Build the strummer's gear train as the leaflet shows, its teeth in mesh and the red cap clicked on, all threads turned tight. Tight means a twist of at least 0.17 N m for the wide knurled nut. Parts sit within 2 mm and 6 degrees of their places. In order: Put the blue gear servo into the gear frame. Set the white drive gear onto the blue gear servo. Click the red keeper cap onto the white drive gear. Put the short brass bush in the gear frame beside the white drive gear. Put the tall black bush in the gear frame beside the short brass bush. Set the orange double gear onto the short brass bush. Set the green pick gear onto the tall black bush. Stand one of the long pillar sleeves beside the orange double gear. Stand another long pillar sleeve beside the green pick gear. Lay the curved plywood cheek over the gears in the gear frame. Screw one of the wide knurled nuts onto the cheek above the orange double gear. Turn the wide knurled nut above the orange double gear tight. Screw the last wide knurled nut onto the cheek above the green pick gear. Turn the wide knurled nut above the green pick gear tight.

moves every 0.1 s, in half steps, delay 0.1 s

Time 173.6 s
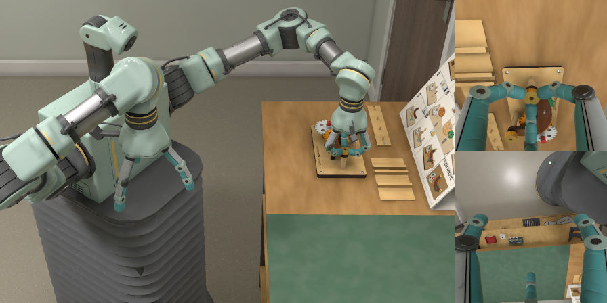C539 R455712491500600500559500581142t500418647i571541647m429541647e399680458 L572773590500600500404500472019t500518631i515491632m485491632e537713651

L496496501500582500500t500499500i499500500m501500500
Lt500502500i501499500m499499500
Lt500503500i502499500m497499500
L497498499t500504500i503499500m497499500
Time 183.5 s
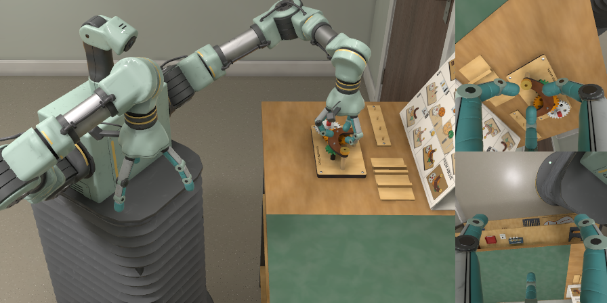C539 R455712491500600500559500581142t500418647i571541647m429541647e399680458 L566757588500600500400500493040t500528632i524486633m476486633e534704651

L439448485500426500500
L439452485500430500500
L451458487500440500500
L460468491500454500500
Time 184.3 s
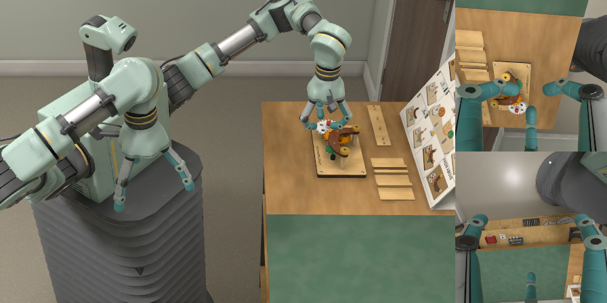C539 R455712491500600500559500581142t500418647i571541647m429541647e399680458 L554747585500600500416500445040t500528632i524486633m476486633e532700651

hold
L509508503500490500500t500499500i498501499m502501499
L524518508500478500500t500494498i492505496m508504496
L545534513500462500500t500499500i498501499m502501499
L560546517500450500500t500494498i493504497m507504497
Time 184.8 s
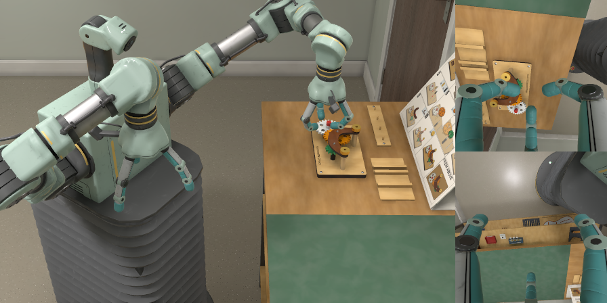C539 R455712491500600500559500581142t500418647i571541647m429541647e399680458 L556749585500600500420500440031t500524631i520488630m480488630e532702651

L568556519499440498500t500500501i501499502m499499502
L571562520499436498500t500498499i496502499m504502499
L559566516499446498500t500502502i503499503m497499503
L545568513502460499500
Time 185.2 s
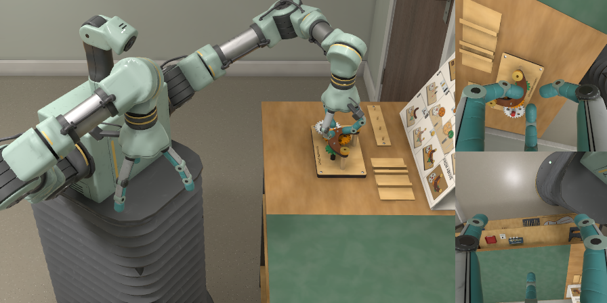C539 R455712491500600500559500581142t500418647i571541647m429541647e399680458 L567758588500600500442500418026t500522631i518489631m482489631e535708651

L524566508
L511562505t500495500i497502500m503502500
L501554502499498498500t500494500i495502500m505502500
L498542501t500495500i495502500m505502500
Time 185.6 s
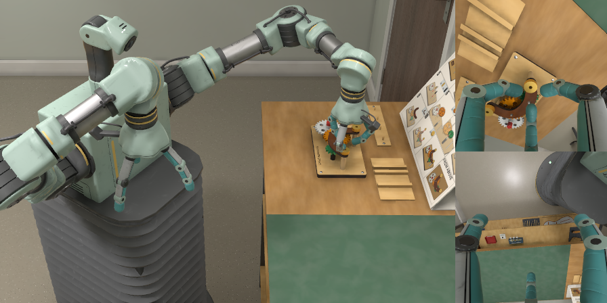C539 R455712491500600500559500581142t500418647i571541647m429541647e399680458 L571769590500600501454500411027t500521633i519490633m481490633e537713651

L498526501t500496500i496502500m505502500
Lt500497500i496503500m504503500
Lt500501500i499501500m501501500
Lt500498498i495503497m504503497
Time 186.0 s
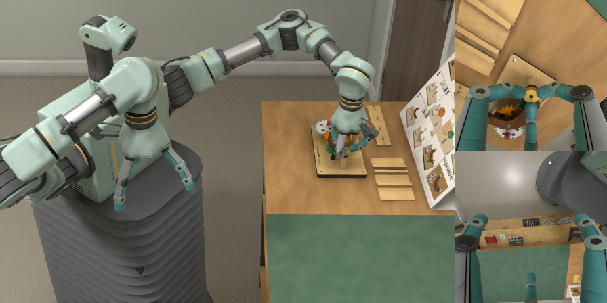C539 R455712491500600500559500581142t500418647i571541647m429541647e399680458 L572772590500600500454500411019t500517633i515491633m485491633e537715652

hold
L497504499t500498499
Lm505503497
hold
Lt500496499i494504497m506504496
hold
L497504499500518500500t500495498i493505496m508504495
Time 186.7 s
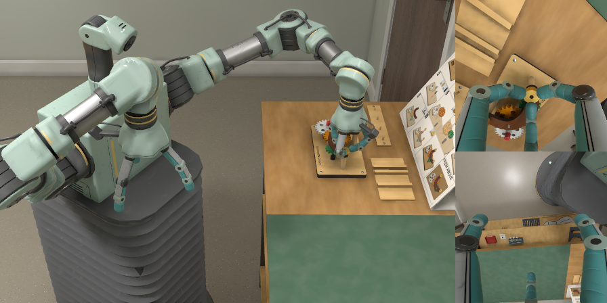C539 R455712491500600500559500581142t500418647i571541647m429541647e399680458 L572773590500600500454500411019t500518632i515491632m485491632e537715652

L497504499500550500500t500495497i492505495m509505494
L497504499500582500500
L497502502503602501500t500494497i492507494m511505493
L497502502503612501500
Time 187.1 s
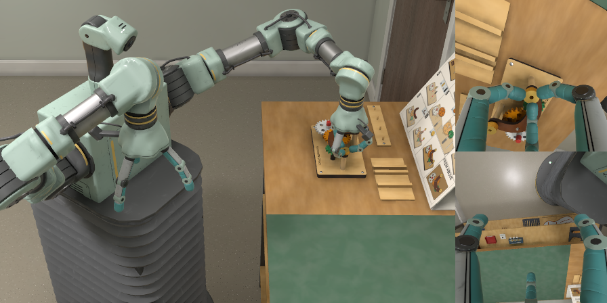C539 R455712491500600500559500581142t500418647i571541647m429541647e399680458 L572773590500600499427500431019t500518631i513489631m483494632e537714652

L498502501502614499500t500493497i492510494m514503492
L498502501500614500500t500493496i492512493m516501491
L497502499500614500500
L497502499500598500500t500492495i493517492m519497490
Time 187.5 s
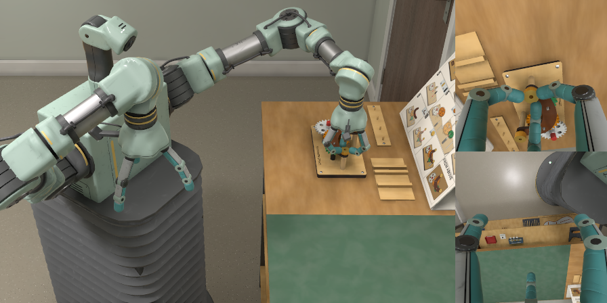C539 R455712491500600500559500581142t500418647i571541647m429541647e399680458 L571773590500600500401500484020t500518631i510485631m482500631e537713651

L499502498500566500500t500491495i494520491m520495490
Lt500491495i494522491m520493490
Lt500490495i495524490m521491490
Lt500490494i495526489
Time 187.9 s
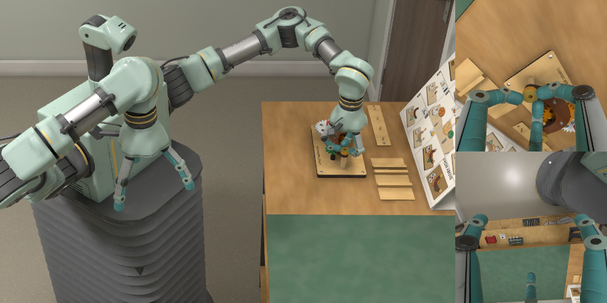C539 R455712491500600500559500581142t500418647i571541647m429541647e399680458 L571773590500600499401501511019t500517631i509483630m484503631e536713652

Lt500489493i494527488m522489489
Lt500491495i494521491m517492491
Lt500497499i497505498m505499498
L498500497t500501500i501500500m499500500
Lt500502500i502499500m498499500
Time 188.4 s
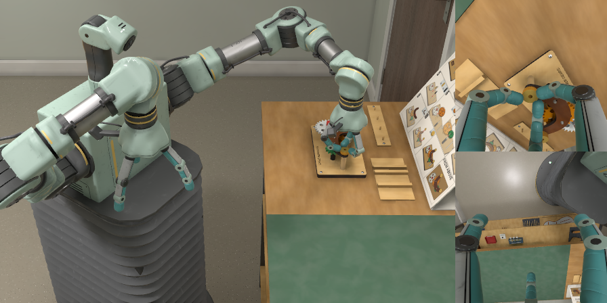C539 R455712491500600500559500581142t500418647i571541647m429541647e399680458 L572773590500600499401500512020t500518631i509483630m483503631e536713652

Lt500504500i504498500m497497500
Lt500505500i505497500m496496500
Lt500510501i510499502m489490501
Lt500507501i510502502m493486502
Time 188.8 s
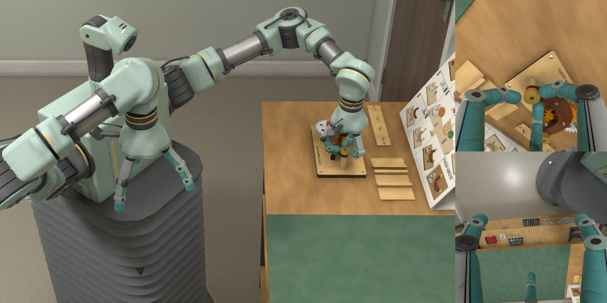C539 R455712491500600500559500581142t500418647i571541647m429541647e399680458 L572773590500600500401500513031t500524632i515481631m477499631e537713651

Li508504502m497489502
Li505503501m501493501
Lm502497500
Lt500499500i502501500
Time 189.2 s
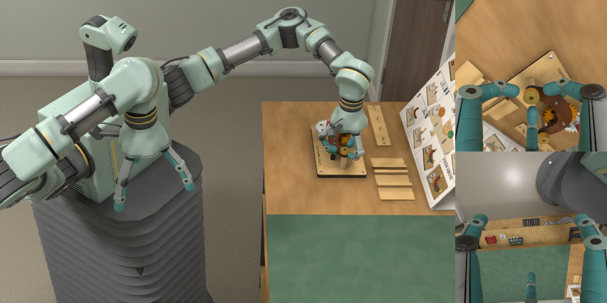C539 R455712491500600500559500581142t500418647i571541647m429541647e399680458 L572773590500600500401500513040t500529632i523485632m475487633e537713651

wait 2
L497494499
L497476499
L496454501
L489430498500496500500e491460490
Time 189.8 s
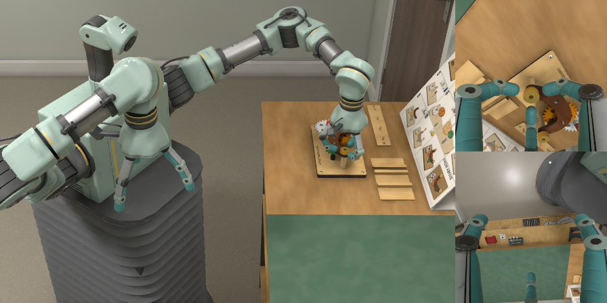C539 R455712491500600500559500581142t500418647i571541647m429541647e399680458 L572771590500600499401500513040t500528632i524486632m476486632e536712651

L481416496500488500500
L467416491500468500500
L456424489500450500500
L445436486501436502500
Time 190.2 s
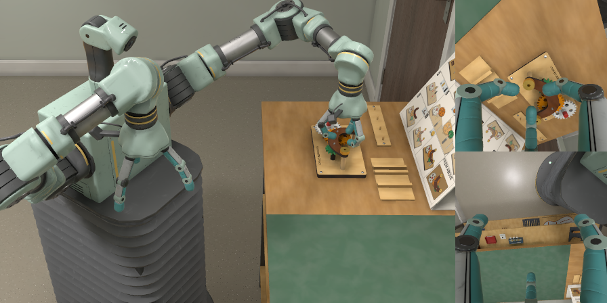C539 R455712491500600500559500581142t500418647i571541647m429541647e399680458 L568759589500600499400500500040t500528632i524486632m476486632e534705651

L441442487501430502500
L438446486501430502500
L441450487500434500500
L449456489500444500500
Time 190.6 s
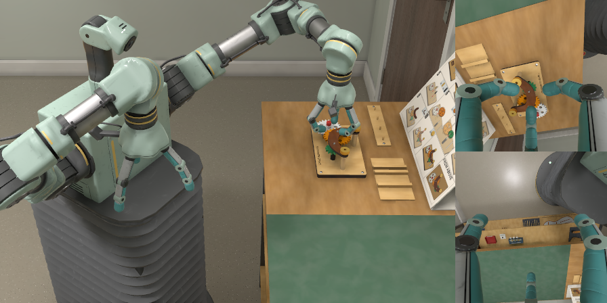C539 R455712491500600500559500581142t500418647i571541647m429541647e399680458 L559750586500600500407500463040t500528632i524486632m476486632e532701651

L460466491500456500500
L474478493500472500500
hold
hold
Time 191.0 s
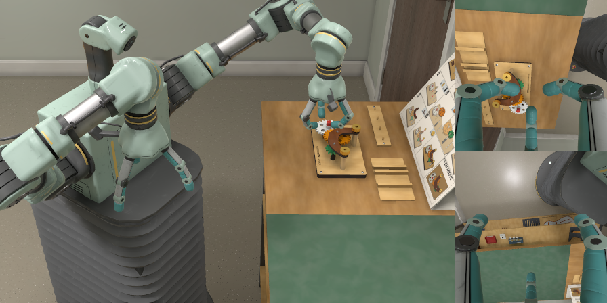C539 R455712491500600500559500581142t500418647i571541647m429541647e399680458 L554746585500600500416500446040t500528632i524486632m476486632e532700651

hold
hold
hold
hold
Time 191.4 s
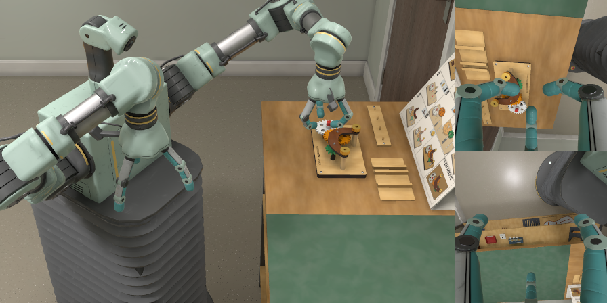C539 R455712491500600500559500581142t500418647i571541647m429541647e399680458 L554746585500600500416500445040t500528632i524486632m476486632e531700651

hold
hold
hold
hold
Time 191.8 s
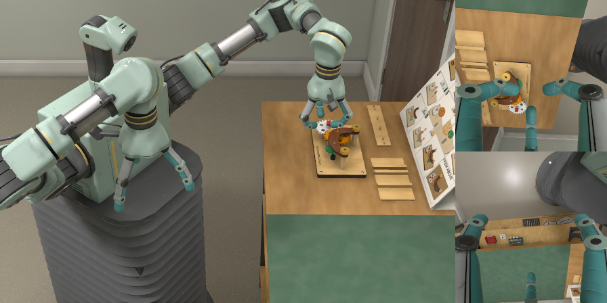C539 R455712491500600500559500581142t500418647i571541647m429541647e399680458 L554746585500600500416500445040t500528632i524486632m476486632e531700651

done
